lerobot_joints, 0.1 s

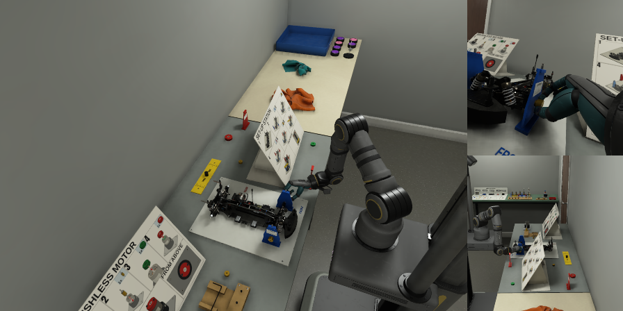R joints 46 52 -7 122 -83 -81 42, 393 -106 47, 37 64 -67, 87 0 48, 4, tips 13 28 104, 18 52 105, 5 37 59. Torso joints 584. Base. Camera 230 706 1066, 32 -66 -68, -92 -38 -6
{"j1.pos": 46.0, "j2.pos": 52.4, "j3.pos": -6.9, "j4.pos": 121.8, "j5.pos": -83.3, "j6.pos": -80.5, "j7.pos": 42.3, "grip.pos": 5, "thumb_x.pos": 13.3, "thumb_y.pos": 27.8, "thumb_z.pos": 104.1, "index_x.pos": 18.1, "index_y.pos": 52.4, "index_z.pos": 104.6, "middle_x.pos": 4.9, "middle_y.pos": 36.6, "middle_z.pos": 59.2, "t1.pos": 584.0, "forward.pos": 0.0, "left.pos": 0.0, "turn_left.pos": 0.0}

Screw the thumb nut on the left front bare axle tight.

{"j1.pos": 32.8, "j2.pos": 40.7, "j3.pos": -13.2, "j4.pos": 120.0, "j5.pos": -96.1, "j6.pos": -60.2, "j7.pos": 79.5, "grip.pos": 0, "thumb_x.pos": 15.3, "thumb_y.pos": 49.5, "thumb_z.pos": 95.2, "index_x.pos": 17.0, "index_y.pos": 33.3, "index_z.pos": 96.2, "middle_x.pos": 4.9, "middle_y.pos": 36.6, "middle_z.pos": 57.1, "t1.pos": 583.9, "forward.pos": 0.0, "left.pos": 0.0, "turn_left.pos": 0.0}
